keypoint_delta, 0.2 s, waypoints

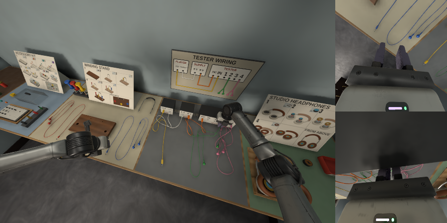R 368 684 381, 0 100 -1, 96 0 -26, 8. L -322 556 190, -7 95 30, 97 -1 26, 30. Base. Head 0 54. Camera 735, 0 81 58, 100 0 0

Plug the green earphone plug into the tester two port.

R499499499485500504514500496 L500500500 B500500500
